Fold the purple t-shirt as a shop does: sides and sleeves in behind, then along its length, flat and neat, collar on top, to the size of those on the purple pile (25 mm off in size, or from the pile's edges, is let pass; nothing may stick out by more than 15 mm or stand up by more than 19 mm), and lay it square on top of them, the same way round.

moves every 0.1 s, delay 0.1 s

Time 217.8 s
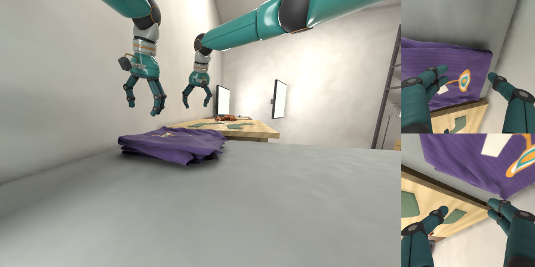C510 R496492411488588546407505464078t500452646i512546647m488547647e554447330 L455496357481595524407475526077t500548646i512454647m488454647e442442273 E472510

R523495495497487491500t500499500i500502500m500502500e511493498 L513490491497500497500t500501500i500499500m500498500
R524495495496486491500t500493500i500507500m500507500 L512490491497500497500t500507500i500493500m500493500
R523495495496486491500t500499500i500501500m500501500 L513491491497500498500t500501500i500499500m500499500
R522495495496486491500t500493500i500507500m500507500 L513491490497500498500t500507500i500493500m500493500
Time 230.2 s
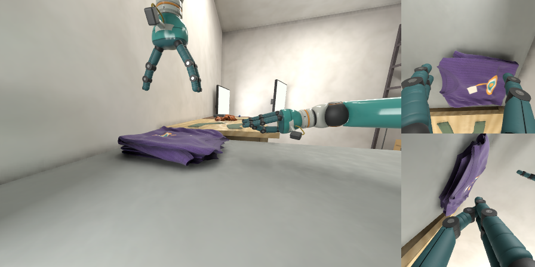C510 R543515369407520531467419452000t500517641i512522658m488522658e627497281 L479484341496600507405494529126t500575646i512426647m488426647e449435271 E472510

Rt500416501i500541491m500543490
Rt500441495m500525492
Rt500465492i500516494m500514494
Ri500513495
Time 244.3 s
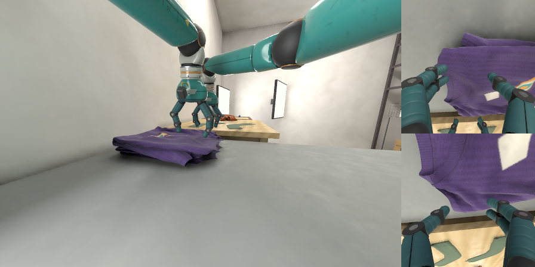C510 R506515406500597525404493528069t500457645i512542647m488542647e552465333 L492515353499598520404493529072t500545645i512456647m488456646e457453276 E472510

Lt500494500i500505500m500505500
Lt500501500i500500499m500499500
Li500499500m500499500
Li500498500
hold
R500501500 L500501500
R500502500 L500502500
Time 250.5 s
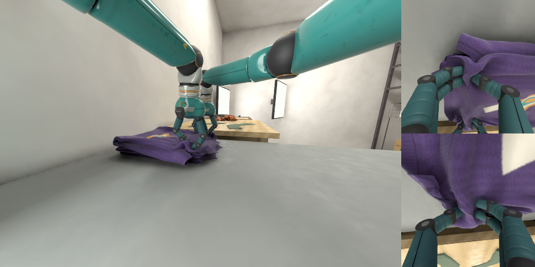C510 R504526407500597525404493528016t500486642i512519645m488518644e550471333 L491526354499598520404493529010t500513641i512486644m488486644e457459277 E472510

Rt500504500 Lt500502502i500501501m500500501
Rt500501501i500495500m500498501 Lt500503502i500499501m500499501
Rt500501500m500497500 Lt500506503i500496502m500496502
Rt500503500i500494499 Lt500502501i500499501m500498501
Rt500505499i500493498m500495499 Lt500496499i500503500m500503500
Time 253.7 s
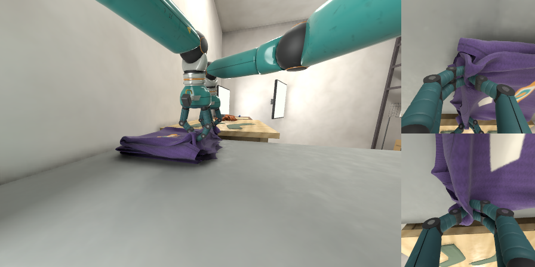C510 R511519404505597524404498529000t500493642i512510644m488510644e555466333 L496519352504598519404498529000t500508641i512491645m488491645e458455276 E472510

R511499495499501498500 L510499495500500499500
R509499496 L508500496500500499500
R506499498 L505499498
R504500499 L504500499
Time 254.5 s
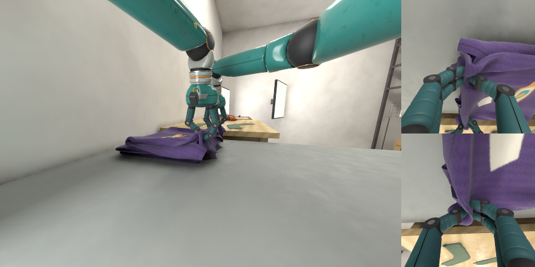C510 R516518402507597523404500530000t500493642i512510644m488510644e561465333 L501518350505598519404499529000t500508641i512491645m488491645e459454276 E472510

R501500499
R503500499 L501500499500501499500
R505500498500501499500 L502500498
R506501496 L504500497499501500500
R508501495499502500500 L505500496499502500500
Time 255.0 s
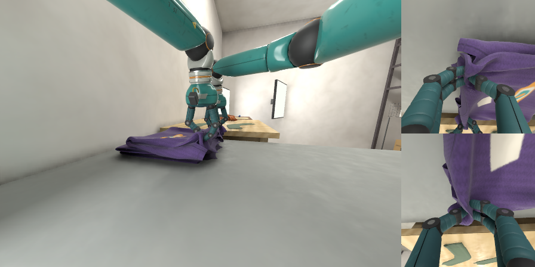C510 R518518402508597523405500530000t500493642i512510644m488510644e563465332 L501518350506598518405500530000t500508641i512491645m488491645e459454276 E472510

R510501494498503500500 L506500495499503500500
R512500493498503500500 L506500495499503500500i500522488
R513501492499503500500 L509501493499503499500
R516501490499504499500m500480490 L510501492499504499500
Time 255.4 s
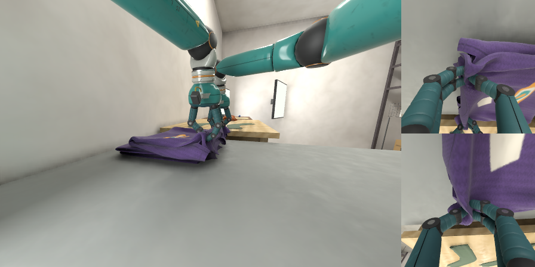C510 R521519399508597521406501533000t500493642i512510644m488510644e567465332 L504519348507598517406501533000t500508641i512491645m488491645e459454276 E472510

R518501488498504499500 L510501492499504499500
R519501488498504500500 L511501491499504500500
R519501488498504500500 L512501491499504500500
R518501488498504500500 L512501490499504499500
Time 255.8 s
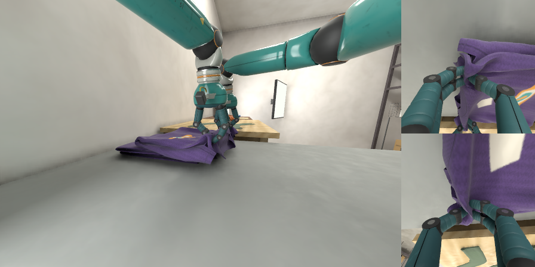C510 R530519394510598518408502539000t500493642i512510644m488510644e577464329 L509519344509598515408502539000t500508641i512491645m488491645e460453276 E472510

R518501488498503500500 L512502490499503499500
R517501488498503500500 L512501490499503500500
R517501487498503500500 L513501489499503500500
R518502487498502500500 L512501489499502500500
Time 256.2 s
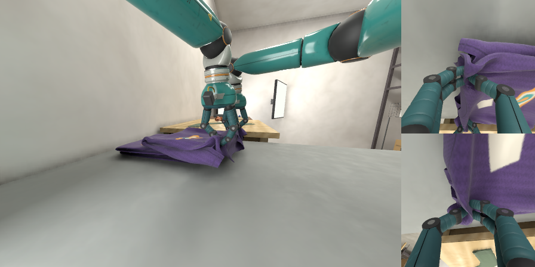C510 R537520389511598515410503544000t500493642i512510644m488510644e584463326 L514520340510599513410503544000t500508641i512491645m488491645e460452275 E472510

R517502488499502500500 L512502489499502500500
R516502488499502501500 L513502489499502500500
R516501488498502501500 L514502489
R516501487e515493491 L513502488500502501500
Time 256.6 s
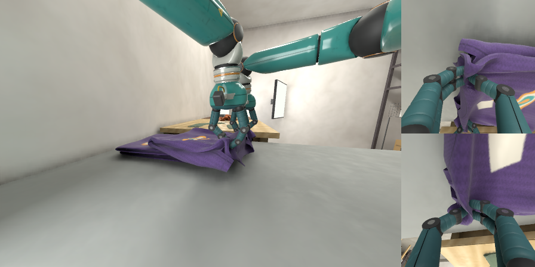C510 R544521384511598514411503546000t500493642i512509644m488510644e590462323 L519520336510599512411504546000t500508641i512491645m488490645e462452275 E472510

R515502487498501500500e514492489 L513502488
R515503487499501501500 L513502488499501500500t500477486
R514504487499501501500 L512504488498501500500
R509500492499501500500 L507500493
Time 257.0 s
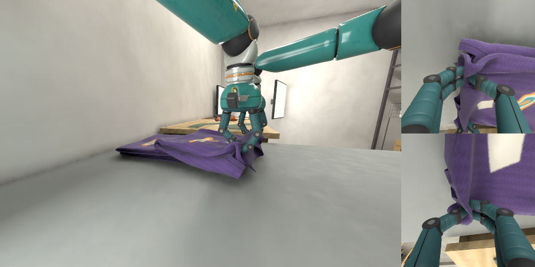C510 R551522378510599512412503548000t500493642i512509644m488510644e599459318 L525522330510599511412504548000t500508641i512491645m488490645e465451274 E472510

hold
hold
hold
hold
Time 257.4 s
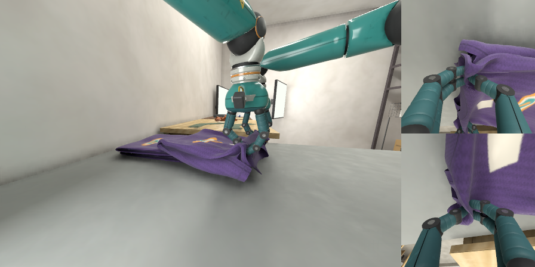C510 R552522376510599511413504548000t500493642i512509644m488510644e599459317 L526522329510599510412504548000t500507641i512491645m488490645e465451274 E472510

hold
hold
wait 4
R506501495499501501500 L506502495500501500500
R513503489 L511503490
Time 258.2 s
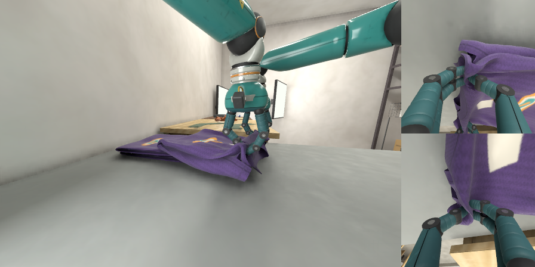C510 R552522376510599511413504548000t500493642i512509644m488510644e599459317 L526522329510599510412504548000t500507641i512491645m488490645e465451274 E472510

R516503486499501501500 L514503487500501501500
R515502486 L513502487499501501500
R514502487499501500500 L513503487
R514503488 L513503488
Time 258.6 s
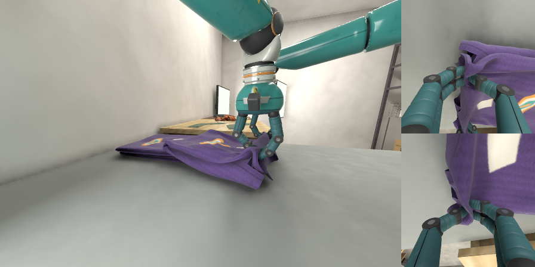C510 R559523371509599509413503549000t500493642i512509644m488510644e604457313 L532523323509599509413503550000t500507641i512491645m488490645e468451274 E472510

R515503488498501501500 L514502488
R515503488 L514502488500501500500
R515502488 L515502488
R515502488499500500500 L515503488
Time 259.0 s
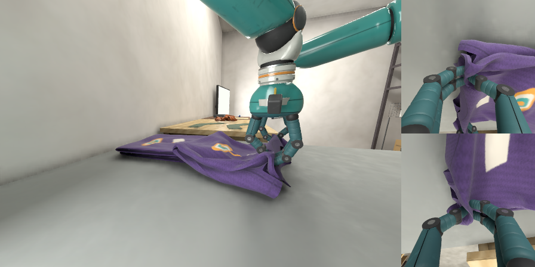C510 R565525365508599508414504550000t500493642i512509644m488510644e609454308 L538525318509599509414503550000t500507641i512491645m488490645e471450273 E472510

R515502489499499501500 L515502488500499500500
R515502490499499501500 L515502488
R515502490 L516502489500499500500
R514502490498499500500 L516503489
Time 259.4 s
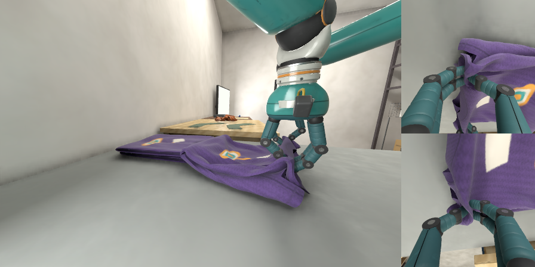C510 R572526360508599507413503550000t500493642i512509644m488510644e614450301 L545526313509599509413503549000t500507641i512491645m488490645e477451271 E472510

R514502490 L516502489500499500500
R514502491499499500500 L516502489500498500500
R512502492499498501500 L515501490
R511501493 L513501491500499500500
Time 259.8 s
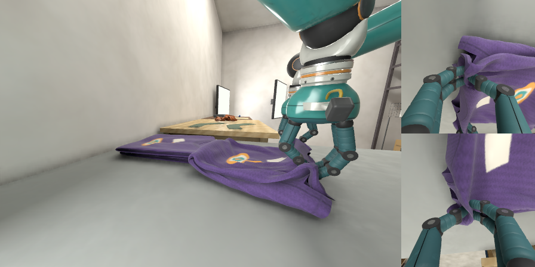C510 R578527356507600505412504548000t500493642i512509644m488510644e617448296 L552527308509599509412503548000t500507641i512491645m488490645e483451269 E472510

R510501494 L511501493500499500500
R507501495500499500500 L509502494500499500500
R506501496 L507501495500499500500
R505501497499499500500 L506501496
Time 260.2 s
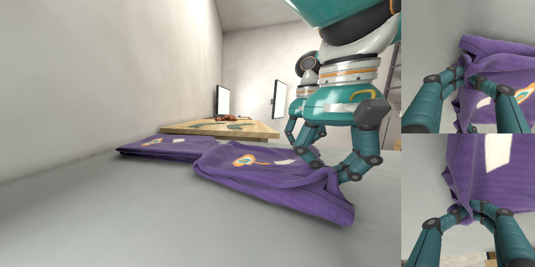C510 R581527354507600505411504546000t500493642i512509644m488510644e618446293 L556527306509599509411503546000t500507641i512491645m488490645e486452267 E472510

R503500498 L504500498
R502500499 L503500499
L501500500500499500500
hold
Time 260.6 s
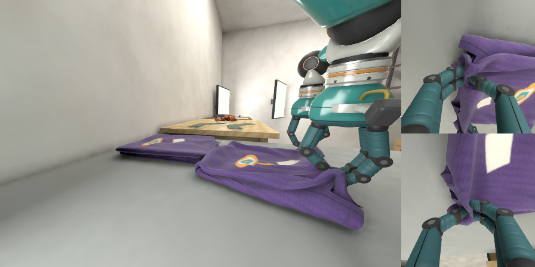C510 R582527353506600504411504546000t500493642i512509644m488510644e618446292 L558527305509599509411503546000t500507641i512491645m488490645e488452266 E472510

L500500500500500500500
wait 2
B498498500
B493493500
B488488500
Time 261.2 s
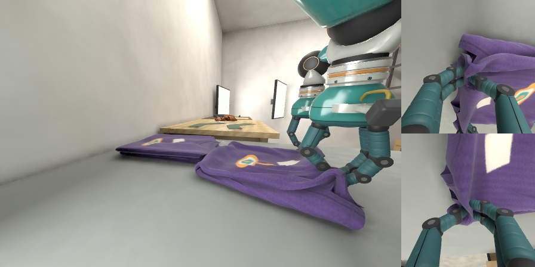C510 R582527353507600504411504546000t500493642i512509644m488510644e618446292 L558527305509599509411504546000t500507641i512491645m488490645e488452266 E472510

L502500499 B483484500
B479479500
B475475500
B471472500
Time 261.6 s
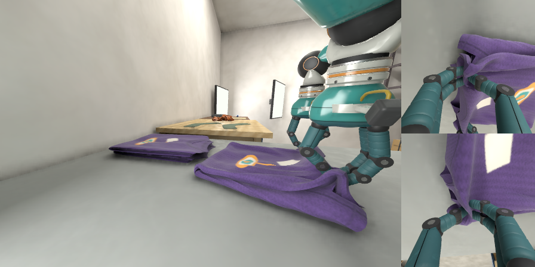C510 R582527353507600504411504546000t500493642i512509644m488510644e620446292 L558527305509599509411504546000t500507641i512491645m488490645e490452266 E472510

B468469500
B466466500
B464464501
B462463501
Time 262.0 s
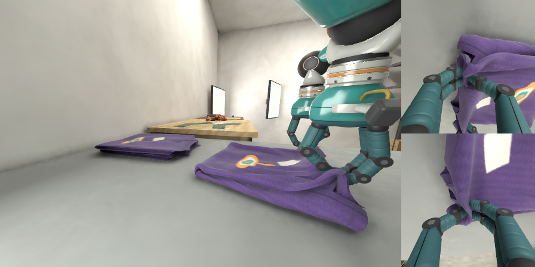C510 R582527353507600504411504546000t500493642i512509644m488510644e618446292 L557527305509599509411503546000t500507641i512491645m488490645e488452267 E472510

B462463500
B462462500
B462463500
B463464500
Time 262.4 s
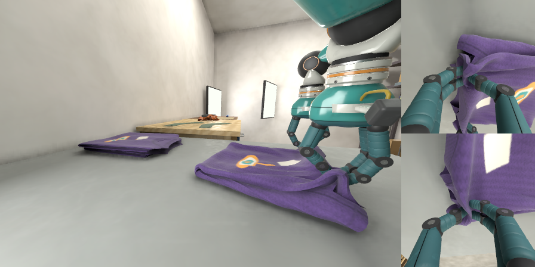C510 R582527353506600504411504546000t500493642i512509644m488510644e618446293 L557527305509599509411503546000t500507641i512491645m488490645e488453267 E472510

B465465500
B468468500
B471471500
B474475500
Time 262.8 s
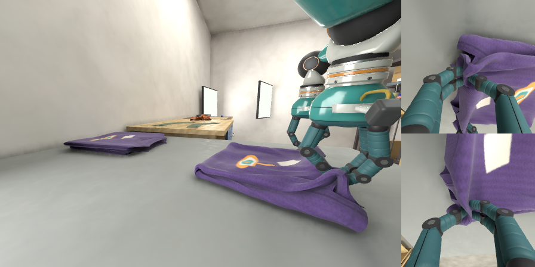C510 R582527353506600504411504546000t500493642i512509644m488510644e618446292 L557527305509599509411503546000t500507641i512491645m488490645e488452267 E472510

B478478501
B482482501
B487487500
B492492499
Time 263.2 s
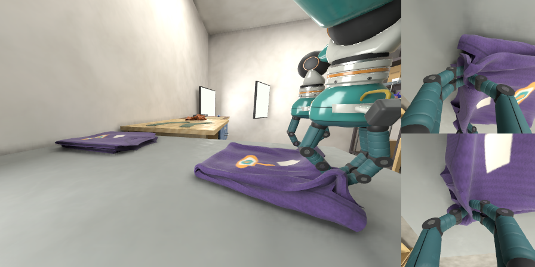C510 R582527353506600504411504546000t500493642i512509644m488510644e618446292 L557527305508599509411503546000t500507641i512491645m488490645e487453267 E472510

B496496500
hold
hold
hold
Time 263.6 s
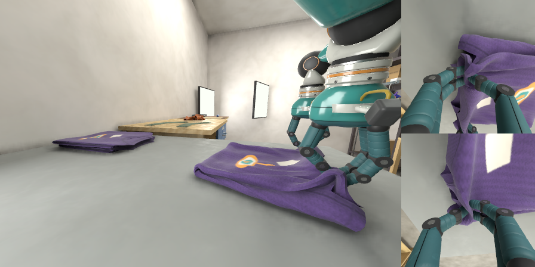C510 R582527353506600504411504546000t500493642i512509644m488510644e618446292 L557527305509599509411503546000t500507641i512491645m488490645e488452266 E472510

hold
hold
hold
R498500501 L498500501
R496500501 L497500501 B499499499
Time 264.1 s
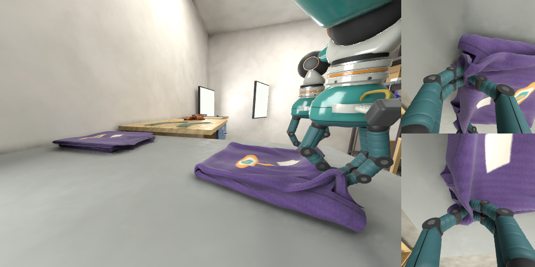C510 R582527353506600504411504546000t500493642i512509644m488510644e618446292 L557527305509599509411503546000t500507641i512491645m488490645e488452266 E472510

R495500502 L495500501 B498497498
R494500502500499500500 L494500502500499500500 B497496497
R492500503 L493500502 B496496497
R490500503 L492500502 B496495496
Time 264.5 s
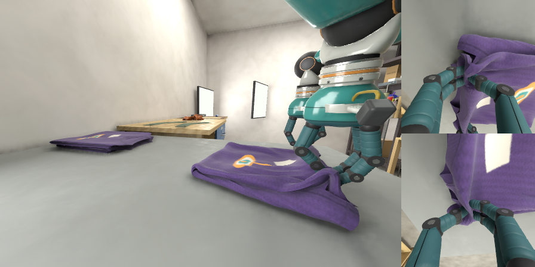C510 R579527354506600504411504545000t500493642i512509644m488510644e617447294 L555527306509599509411504545000t500507641i512491645m488490645e485451268 E472510

R488500503500499500500 L490499503500499500500 B495495496
R487500504 L489500503 B495494496
R487500504500499500500 L488500503500499500500 B494493495
R486500504500499500500 L487500503 B494493494
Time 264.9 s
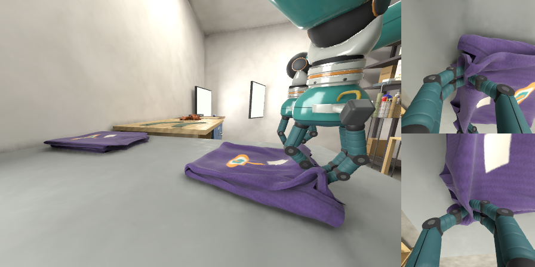C510 R574527356506600504410504544000t500493642i512509644m488510644e616449298 L550527307509599510410504544000t500507641i512491645m488490645e481450269 E472510

R485501504 L486500503500499501500 B493493494
R483500505500499500500 L485500504 B493492495
R483499505500498500500 L486500504500499500500 B493492494
R483500505 L486500504499498500500 B493492494
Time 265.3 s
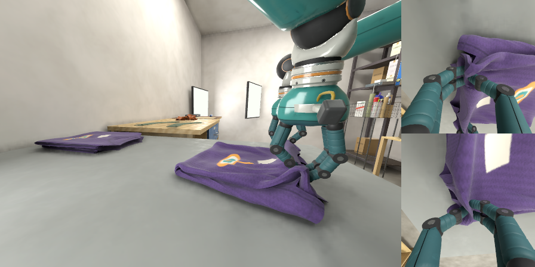C510 R567527358506600504409504542000t500493642i512509644m488510644e613452303 L544527309508599510410503543000t500507641i512491645m488490645e475448271 E472510

R483500505500499500500 L485500504 B493492494
R483500504500499500500 L485500503500499500500 B493492494
R483500504500499500500 L485500503 B493492494
R484500504500499500500 L486500503500499500500 B493492494
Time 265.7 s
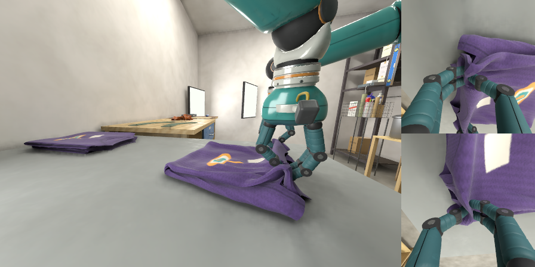C510 R559527360506600504409504541000t500493642i512509644m488510644e609455307 L538527310508599510409503541000t500507641i512491645m488490645e470446272 E472510

R485500504 L487500503 B494493495
R486500504500499500500 L487500503500499500500 B494493495
R486500503500499500500 L487500502500499500500 B494494495
R487500503500499500500 L489500502 B495494495
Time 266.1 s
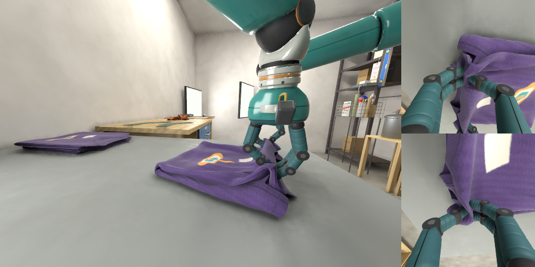C510 R553527361506600504408504540000t500493642i512509644m488510644e606457311 L532527311508599510408504539000t500507641i512491645m488490645e465445273 E472510

R489500502500499500500 L491500502500499501500 B496495496
R491500502500499500500 L492500502 B496495497
R493500502 L493500501500499500500 B497496497
R494500502 L495499501 B497497498
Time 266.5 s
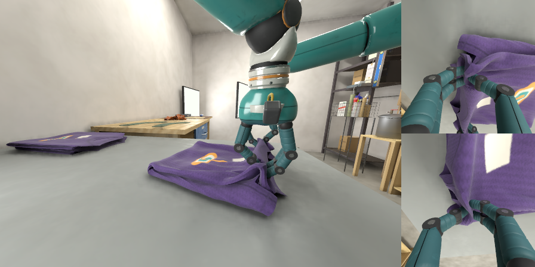C510 R549527362506600504408504538000t500493642i512509644m488510644e604459314 L528527312508599510408503538000t500508641i512491645m488490645e462444273 E472510

R495500501 L496500501 B498498498
hold
R499500500500499500500 L499500500
hold
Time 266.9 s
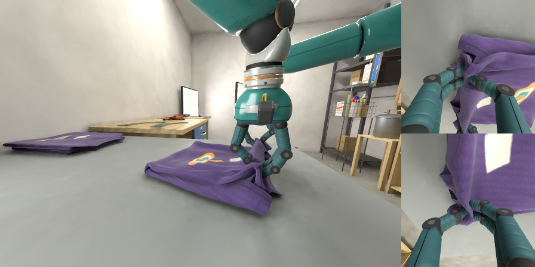C510 R548527362506600505408504538000t500493642i512509644m488510644e603459315 L527527312508599510408503538000t500508641i512491645m488490645e461444273 E472510

hold
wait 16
R501500499 L501500499
R502500498 L502500498
R504500496 L504500496
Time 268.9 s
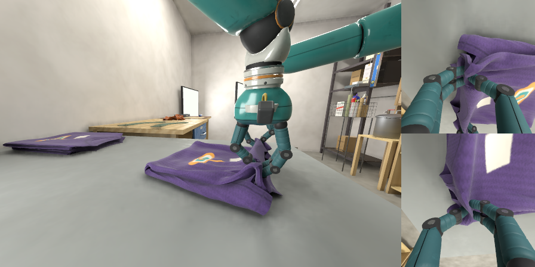C510 R548527362506600505407504538000t500493642i512509644m488510644e603459314 L527527312508599510407503538000t500508641i512491645m488490645e461444273 E472510

R506501495 L506501494
R508501493499500501500 L507501492501500500500
R508502492 L508502492
R509502493 L509503492501500499500
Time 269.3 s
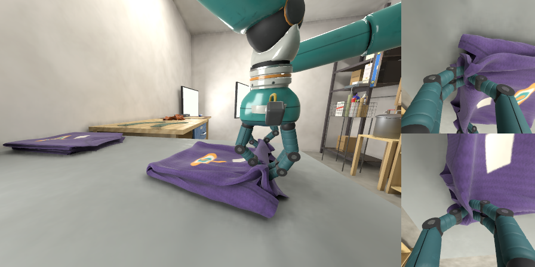C510 R550528360506600504407504538000t500493642i512509644m488510644e605458312 L530528310508599511407503538000t500508641i512491645m488490645e463443273 E472510

R508503493 L508503492
R508503493500500501500 L508502492501500499500
R508503493 L508503492
R509503493500499501500 L508504492501500500500
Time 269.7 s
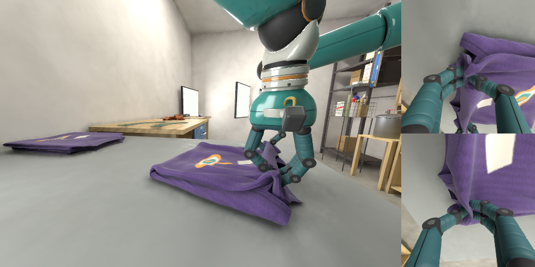C510 R554529357504600504407502538000t500493642i512509644m488510644e609456308 L534529306509599512407504538000t500508641i512491645m488490645e466443272 E472510

R508503493 L508504493501499500500
R508504493500499501500 L508504493501499500500
R507505494500500502500 L508505493502500500500
R507506494501500502500 L508506493502500501500
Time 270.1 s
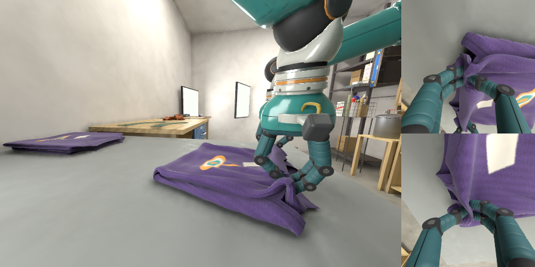C510 R558531354503600504407501537000t500493642i512509644m488510644e612453305 L537531303509599514407503537000t500508641i512491645m488490645e469442271 E472510

R507506494501499502500 L508506493502499501500
R507506495501499502500 L508506495
R505505496 L507506495501499501500
R503504497500499501500 L504504497501499501500
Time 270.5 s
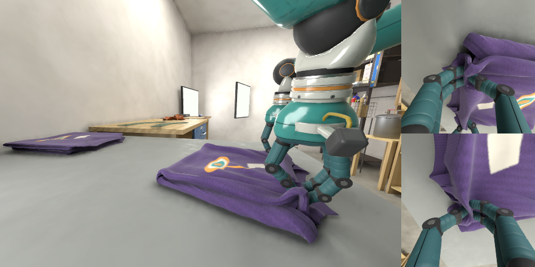C510 R560533352500600506407498536000t500493642i512509644m488510644e613452302 L540533301508598516407501536000t500508641i512491645m488491645e472443270 E472510

R502503499i500480490 L502502498
R502502499500500501500t500516491i500486494m500486494 L501501499501500500500t500484491i500516492m500515493
Rt500502499i500497499m500497499 L501501499t500498500i500503498m500503499
Rt500491503i500506502m500506502 Lt500508504i500494501m500494502
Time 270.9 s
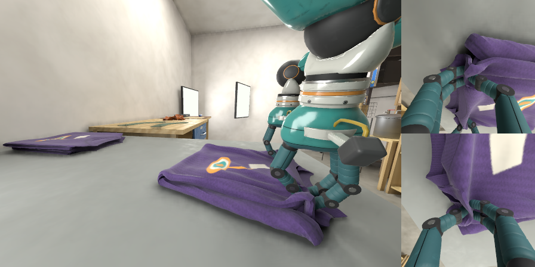C510 R561534351498600506406496535000t500493642i512510645m488510644e614451300 L542534300507598518406500535000t500508642i512491645m488490645e475442269 E472510

Rt500489504i500507502m500507503 Lt500510504i500493501m500493502
Rt500490504i500507502m500508503 Lt500510503i500494501m500493501
Rt500493502i500506501m500506502 Lt500509502i500494501m500494501
R501500500t500497500i500503500m500503500 L501500500t500504500i500497500m500497500
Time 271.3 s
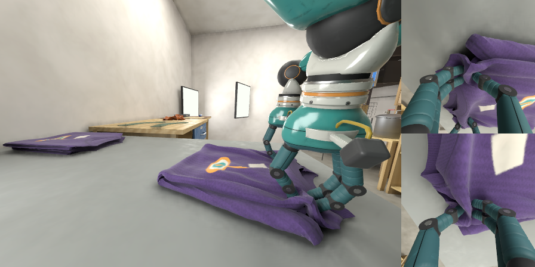C510 R561534351498600506406496535016t500483645i512515646m488515647e614451301 L542534300507598518407500535016t500517645i512484646m488484647e475442269 E472510

Rt500498500i500503500m500503500 L502500500t500503500i500496500m500497500
R502500499t500498500i500503500m500503500 L502500499
R503500499t500497500i500504500m500504500 L502500499t500503500i500496500m500496500
R503500499t500496500i500504500m500504500 L503500499501500500500
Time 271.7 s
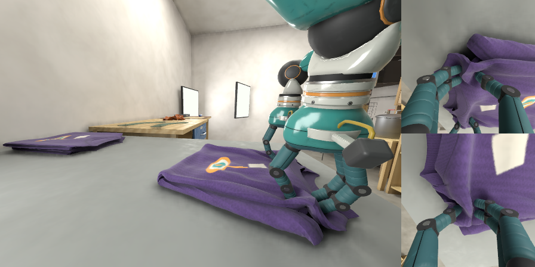C510 R562534351498600506406496535024t500479646i512520647m488520647e615451300 L542534300507598518406500535025t500522646i512480646m488480647e475443269 E472510

R503501499 L504500499t500503500i500497500m500496500
R504501498t500496500i500504500m500504500 L503500499t500503500i500497500m500497500
R504500498 L503500499t500503500i500497500m500497500
R503500499t500496500i500504500m500504500 L503501498t500504500i500496500m500496500
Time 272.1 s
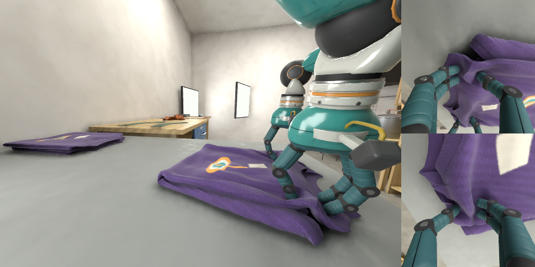C510 R563534350498600506407496535031t500476646i512523647m488523647e615450299 L544534299507598519406500535031t500525646i512477647m488476647e477443269 E472510

R503501499 L504501498501500500500
R503501499t500496500i500504500m500505500 L504500499t500504500i500496500m500496500
R504500499500500501500m500503500 L503500499m500497500
R504500499t500495500i500505500m500505500 L503500499t500504500i500495500m500495500
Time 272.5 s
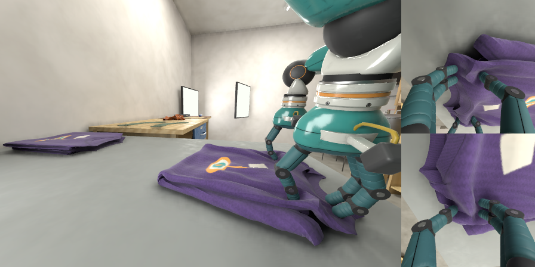C510 R564535350498600506406496535040t500471646i512528647m488528647e616449298 L545535299507598520406499535041t500530646i512472647m488472647e478443268 E472510

R504500498t500497500i500503500m500503500 L503500499m500497500
R503500498t500495500i500505500m500505500 L504500499501500500500t500504500i500495500m500495500
R503500499i500503500m500503500 L504500499m500497500
R503500499t500495500i500505500m500505500 L503500498t500505500i500495500m500495500
